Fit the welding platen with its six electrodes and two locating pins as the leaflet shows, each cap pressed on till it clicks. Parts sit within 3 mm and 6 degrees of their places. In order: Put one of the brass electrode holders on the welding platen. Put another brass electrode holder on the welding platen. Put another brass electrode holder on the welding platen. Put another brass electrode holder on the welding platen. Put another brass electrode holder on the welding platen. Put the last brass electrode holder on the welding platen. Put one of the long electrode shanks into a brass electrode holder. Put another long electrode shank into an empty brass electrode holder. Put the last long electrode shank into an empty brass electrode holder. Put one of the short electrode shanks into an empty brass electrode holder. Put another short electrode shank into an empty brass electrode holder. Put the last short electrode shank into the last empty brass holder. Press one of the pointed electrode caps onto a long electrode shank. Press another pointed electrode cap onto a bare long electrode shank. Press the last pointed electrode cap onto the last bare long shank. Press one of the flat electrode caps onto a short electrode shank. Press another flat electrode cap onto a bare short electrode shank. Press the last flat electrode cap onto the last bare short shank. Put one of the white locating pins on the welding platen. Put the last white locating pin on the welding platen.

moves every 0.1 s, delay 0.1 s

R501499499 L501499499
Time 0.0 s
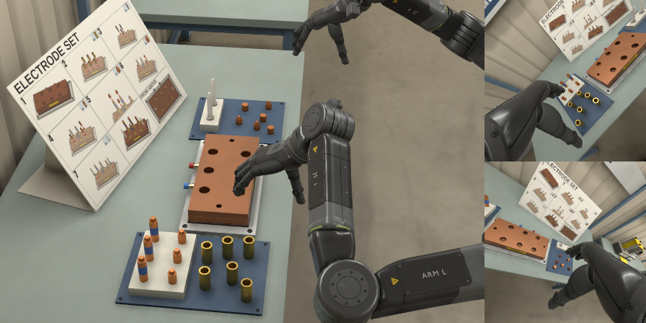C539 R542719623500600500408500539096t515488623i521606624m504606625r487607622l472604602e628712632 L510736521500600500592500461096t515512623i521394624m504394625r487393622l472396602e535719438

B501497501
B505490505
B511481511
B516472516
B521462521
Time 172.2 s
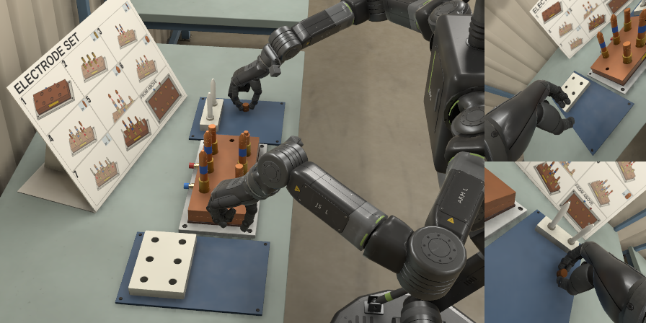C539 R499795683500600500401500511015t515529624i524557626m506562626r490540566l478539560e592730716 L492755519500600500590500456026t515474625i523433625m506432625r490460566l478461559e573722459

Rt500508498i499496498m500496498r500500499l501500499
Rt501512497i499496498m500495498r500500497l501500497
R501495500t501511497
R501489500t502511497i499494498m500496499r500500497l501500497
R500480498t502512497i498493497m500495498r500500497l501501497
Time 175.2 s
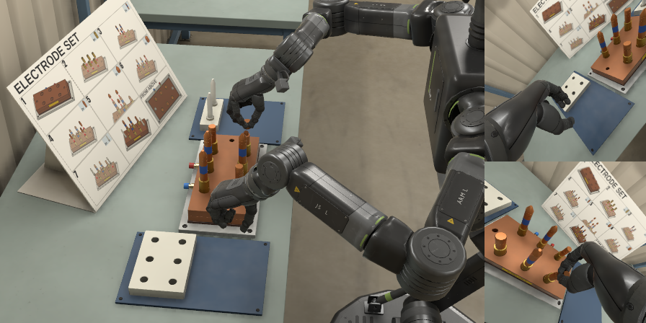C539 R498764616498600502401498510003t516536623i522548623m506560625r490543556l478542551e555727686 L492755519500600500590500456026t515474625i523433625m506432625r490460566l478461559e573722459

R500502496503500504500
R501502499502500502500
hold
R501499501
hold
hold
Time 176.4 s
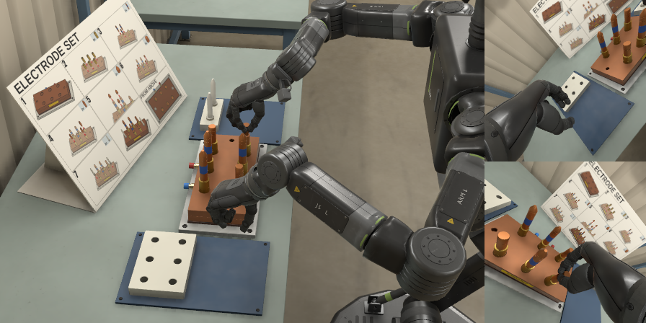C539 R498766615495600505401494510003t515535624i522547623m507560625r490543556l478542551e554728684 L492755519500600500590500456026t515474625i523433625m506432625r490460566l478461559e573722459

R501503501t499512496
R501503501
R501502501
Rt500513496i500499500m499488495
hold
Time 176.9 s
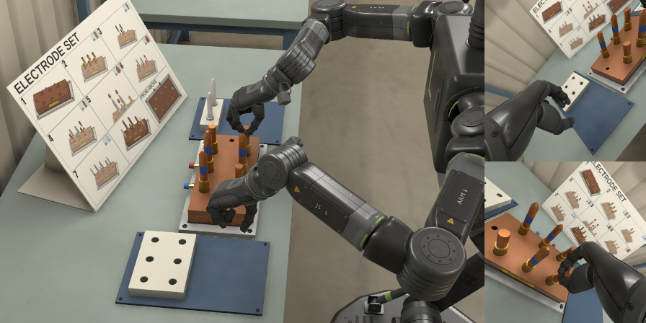C539 R498768615495600505401494510003t515535624i522547623m507560625r490543556l478542551e554729684 L492755519500600500590500456026t515474625i523433625m506432625r490460566l478461559e573722459

Rt500514496i500498500
Rm498487494
Rt500511497m499490496
Rt500503499i500500499m500497499
Rt500499500i500501500m501500500
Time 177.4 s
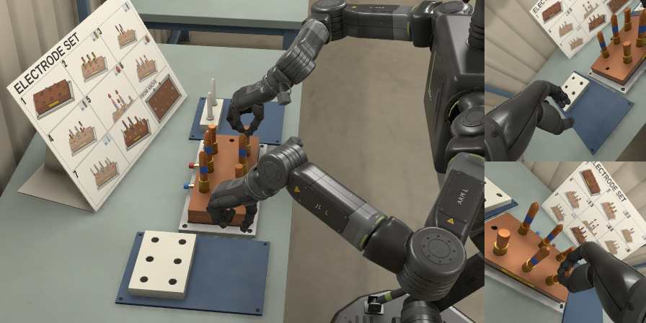C539 R498768615495600505401494510002t515535624i522546623m507560626r490543556l478542551e554729684 L492755519500600500590500456026t515474625i523433625m506432625r490460566l478461559e573722459

Rt500499500i500502500m500501500
Rt500498499i500503500m500502499
Rt500498499i500504500m500502499
Rt499494500i501509501m500506500r500499501l500499501
Rt500492501i501516502m500506500r500500503l500500503
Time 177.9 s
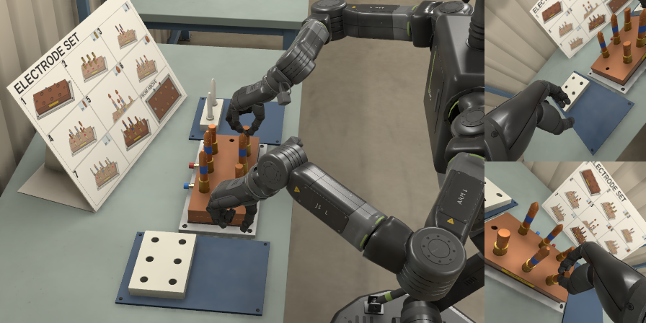C539 R498768615495600505401494510009t515532623i522550623m507563625r490543556l478542551e554729684 L492755519500600500590500456026t515474625i523433625m506432625r490460566l478461559e573722459

Rt500494501i501515502r500498506l500499503
Rm499502500r500499503l501498506
Ri500505501r500497504
Rm499500500r500499505l500500503
Rl500500502
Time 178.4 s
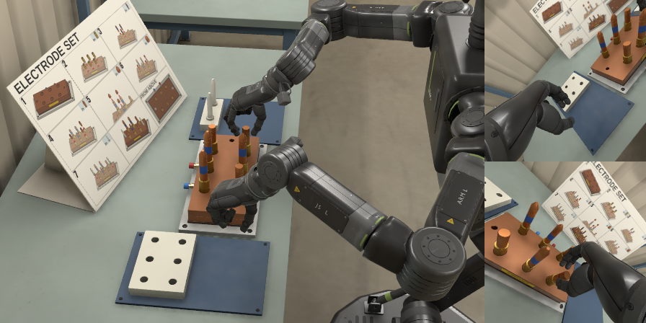C539 R498768615495600505401494510027t515525624i524567625m506568625r490540562l478539557e554729684 L492755519500600500590500456026t515474625i523433625m506432625r490460566l478461559e573722459

R502499504498500499500r500500502
R503499507497500497500r500500501
R503499508496500496500l501500501
R502499506497500497500
R502499504498500498500
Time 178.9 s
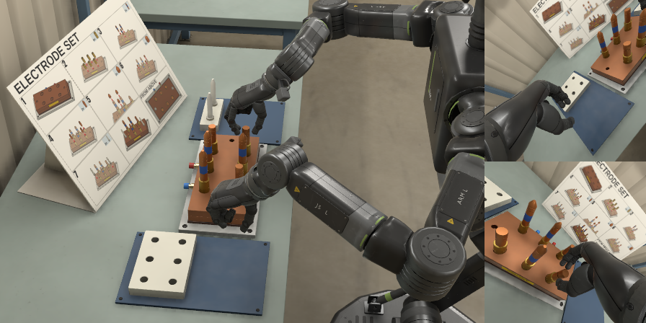C539 R498768617499600501401499511027t515525624i523567625m506568625r490540566l479539559e556729687 L492755519500600500590500456026t515474625i523433625m506432625r490460566l478461559e573722459

hold
R501499501
hold
hold
Rt500505500i500495500m500495500
hold
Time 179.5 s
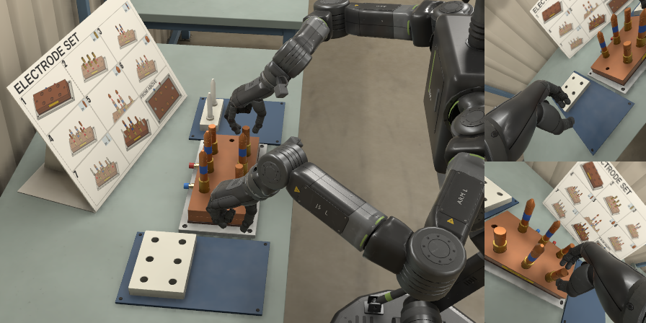C539 R499768618500600500401500510026t515526624i523567625m506567625r490540566l479539560e556729687 L492755519500600500590500456026t515474625i523433625m506432625r490460566l478461559e573722459

Rt500505500i500495500m500495500
Rt500505500i500495500m500495500
Ri500495500m500495500
Rt500504500i500494500m500495500
Rt500501499i500499499m500499499
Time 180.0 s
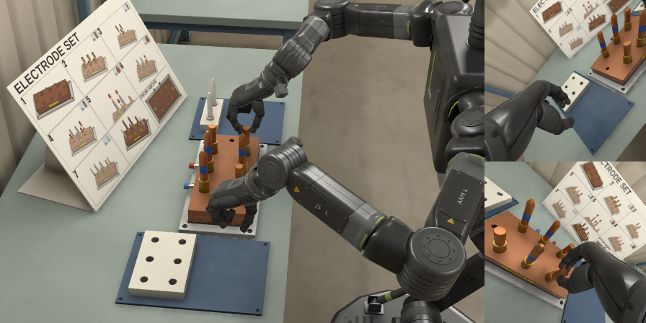C539 R498768618500600500401500511013t515531625i524559626m506560626r490540566l479539560e556729687 L492755519500600500590500456026t515474625i523433625m506432625r490460566l478461559e573722459

Rt500509497i499497498m500497498r500500499l500500499
Rt501517494i499494497m500493496r500500497l500500497
Rt502521493i498491497m500491496
Rm499490496r500500497
Ri498491497r500500497l501501498
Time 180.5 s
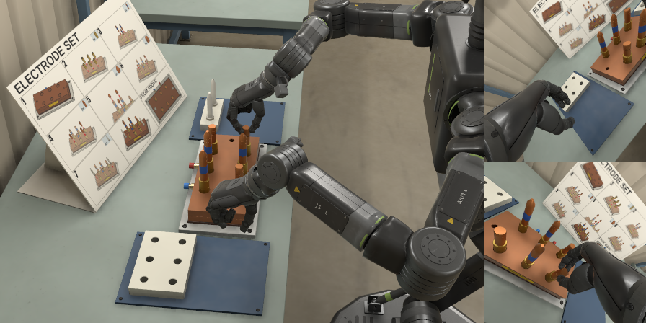C539 R499768618500600500401500511010t515534624i523559625m506560625r490540563l479539557e556729687 L492755519500600500590500456026t515474625i523433625m506432625r490460566l478461559e573722459

Rt502518494l501501498
Ri499490497r500500497l501501498
Rr500500497l500500498
hold
Rt501512496i498494498m501493497r500501497l500500498
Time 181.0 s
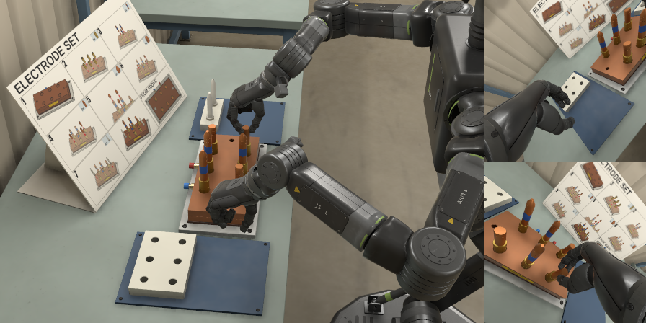C539 R499768618500600500401500511010t515534624i524558625m505560625r490540559l479540554e556729687 L492755519500600500590500456026t515474625i523433625m506432625r490460566l478461559e573722459

Rl500501498
R502498502
Rr500501499l500501499
hold
R501499501
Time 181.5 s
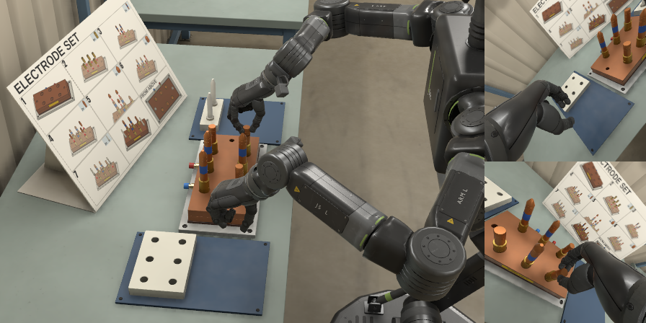C539 R499768618500600500401500510011t515533624i523558625m507560625r490541557l478542551e556729688 L492755519500600500590500456026t515474625i523433625m506432625r490460566l478461559e573722459

Rm499493497r499501499
R501500501t502515495
R501502501t502516495i499493497m499492496r500502499
R501504501
R502505501r500501500
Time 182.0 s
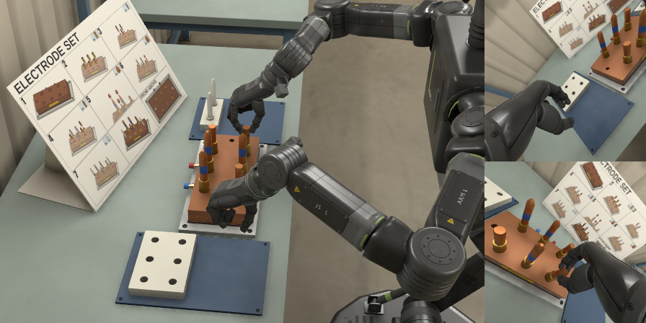C539 R499768618500600500401500511010t515534624i524558625m506560625r490543556l478542551e556729688 L492755519500600500590500456026t515474625i523433625m506432625r490460566l478461559e573722459

R502507501t502518493i498492497m500491496
R502508502t502520493i498491497m500490496
R501509502t502522491i498490496m500489495
hold
Rt502522492
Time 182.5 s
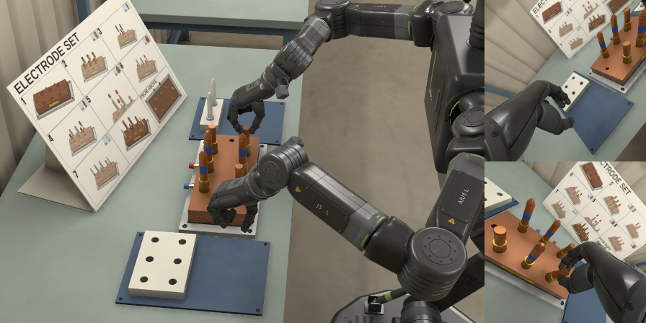C539 R499769618499600500401499511009t516534624i524558624m506560624r490543556l478542551e556729688 L492755519500600500590500456026t515474625i523433625m506432625r490460566l478461559e573722459

R502508502
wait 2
R502503502t501512496i499495498m500494498
R502499502t500501500i500499500m500499500
R501498502t500499500i500501500m500501500
R501496501t500499500i500501500m500501500
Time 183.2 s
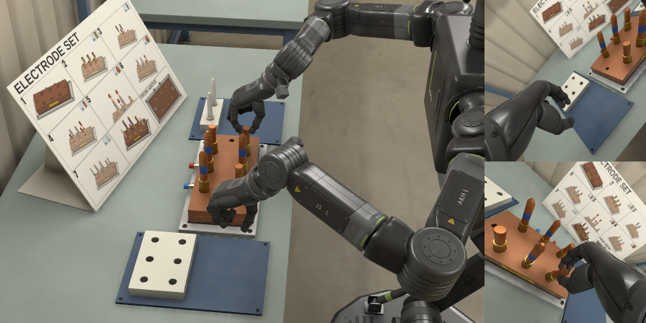C539 R499768618500600500401500511011t516533624i525559625m506560625r490543556l478542551e556729688 L492755519500600500590500456026t515474625i523433625m506432625r490460566l478461559e573722459

R502490501t500499500i500502500m500502500
R501483502t500501500i500499500m500499500
R496477510t500498499i500502499m500502499
R491476521t500497500i500503500r500499501l500499501
R484479534i499504500m500503500r500500503l500500503
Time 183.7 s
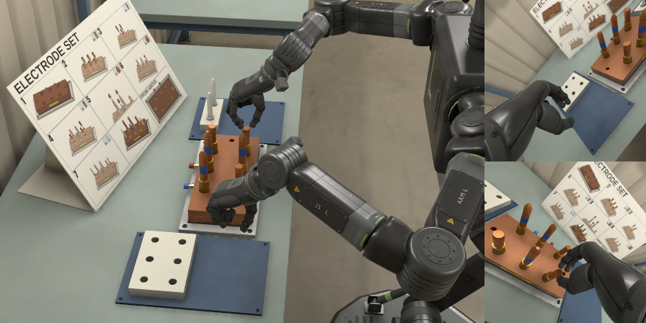C539 R497762620500600500401500511015t516531624i525560624m506562624r490543556l478542551e557725690 L492755519500600500590500456026t515474625i523433625m506432625r490460566l478461559e573722459

R480483543t499498501i499503501r500499504l501498505
R477490549m500501501r500499503l500499503
R477495550i500502501m500501501r500498506l501498504
R477500549i500501500
R477504548r500499505l501499503
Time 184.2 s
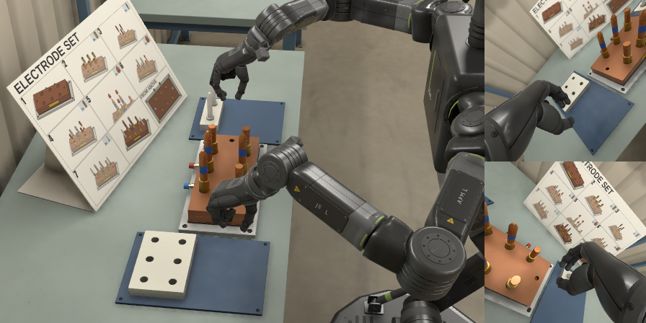C539 R486756642500600500401500510021t515528625i524565626m506565625r490541562l478539557e564721699 L492755519500600500590500456026t515474625i523433625m506432625r490460566l478461559e573722459

R478509547r500500502
R480513543l500500501
R483516537r500500501
R487518528
R494516515
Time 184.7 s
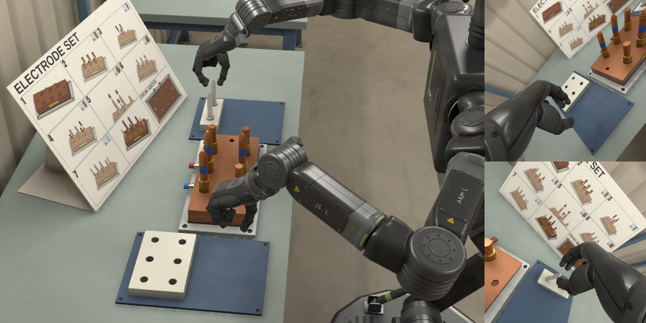C539 R475762664500600500401500510022t515528625i524565625m506565625r490540566l479539559e567723702 L492755519500600500590500456026t515474625i523433625m506432625r490460566l478461559e573722459

R500510502
R503505498
hold
hold
hold
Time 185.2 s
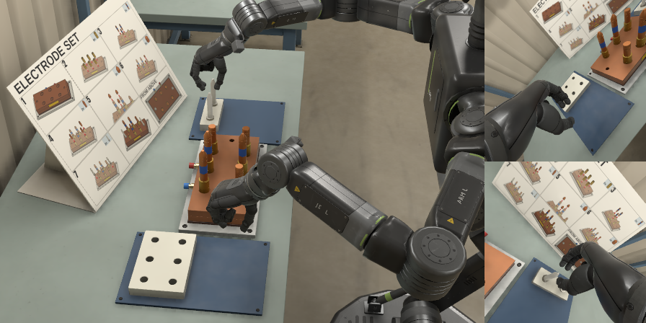C539 R475767665500600500401500511022t515528625i524565625m506565625r490540566l479539559e568724702 L492755519500600500590500456026t515474625i523433625m506432625r490460566l478461559e573722459

hold
hold
R501499499
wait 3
R501507500
R501515500
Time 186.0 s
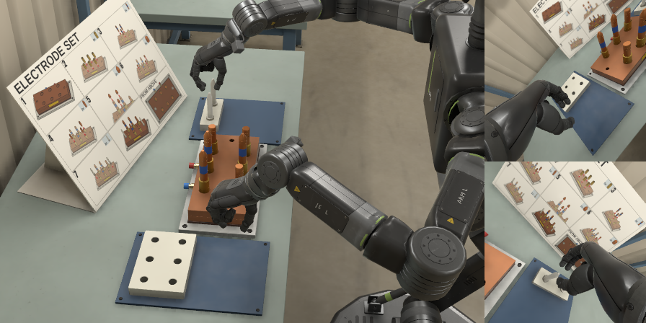C539 R474767665500600500401500511022t515528625i524565625m506565625r490540566l479539559e568725702 L492755519500600500590500456026t515474625i523433625m506432625r490460566l478461559e573722459

R501521501
R501521501
R501520500
R501516500t500504500i500498500m500497500
R501512501t500506500i500496500m500495500
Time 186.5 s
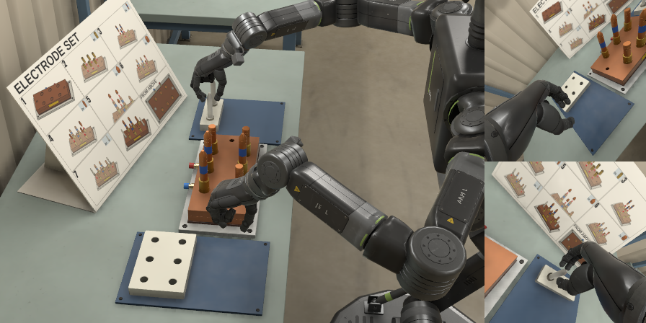C539 R474777665500600500401500511021t515528625i524565625m506565625r490540566l479539559e568729701 L492755519500600500590500456026t515474625i523433625m506432625r490460566l478461559e573722459

R501507500t500506500i500496500m500495500
R501503500t500505500i500496500m500495500
Rt500505500i500495500m500495500
Rt500503500m500495500
Rt500500499i500495500m500500499
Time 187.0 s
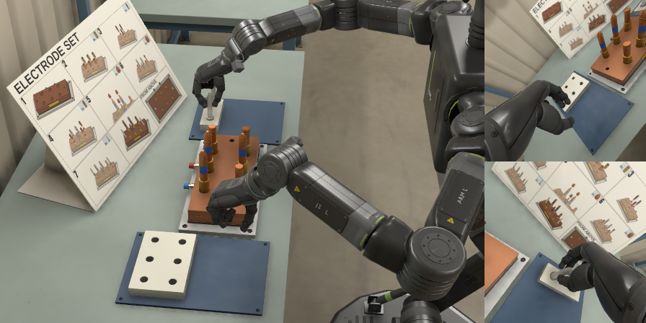C539 R474780665500600500401500511008t515535625i524559625m506559626r490540566l479539559e568730701 L492755519500600500590500456026t515474625i523433625m506432625r490460566l478461559e573722459

Rt500500499i500495500
Ri500496500
Rt500508498i499499499m500495499r500500499
Rt501514496i499498498m500493498r500500497l501501498
Rt501512497
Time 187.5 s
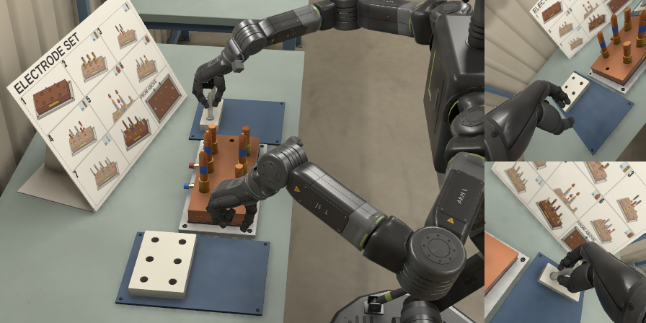C539 R474780665500600500401500511006t515535624i524556626m506558625r490540566l479539559e568730701 L492755519500600500590500456026t515474625i523433625m506432625r490460566l478461559e573722459

R501495500t501511497i499496499r500500497l501501497
R501488500i499496498m500493497r500500497
R501477499i499495498r500500497l500500498
R501467498t501511496r500500497l500500498
R502459491500502500500t501512496m499492497r500500497l500500498
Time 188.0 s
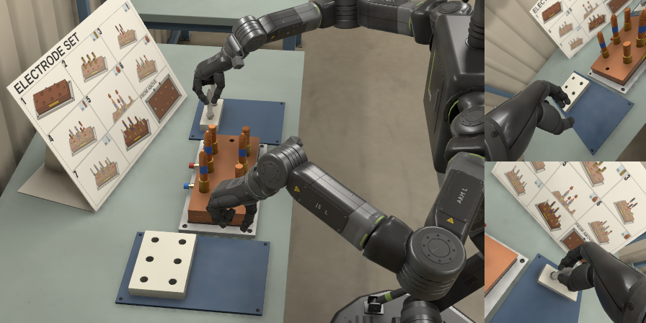C539 R474775665500600500401500511005t515537624i524556625m507558626r490540561l479540555e568727702 L492755519500600500590500456026t515474625i523433625m506432625r490460566l478461559e573722459

R503454480500504500500t501514495l500501498
R503455467500505500500i498494498m499491496r500501497l500501498
R503459460500505500500t501514495l500501498
R504463455500505500500l500501498
R505467452500505500500r499501499
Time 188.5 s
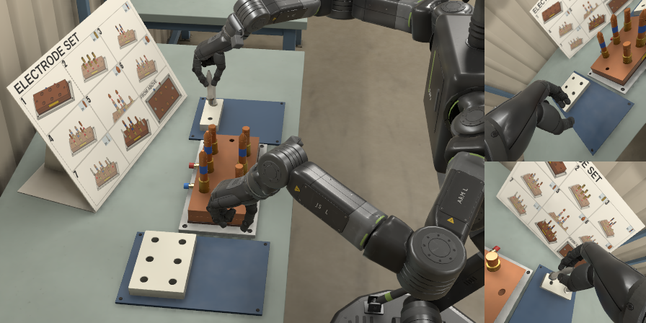C539 R476754651500600500402500518004t516537624i523556625m506558626r490541557l478541552e560718695 L492755519500600500590500456026t515474625i523433625m506432625r490460566l478461559e573722459

R505471450500506501500e475490468
R505475448501506501500e475490464
R505478447501505500500t500514496m500491496r500501499
R505481447500505500500
R506485446500505500500
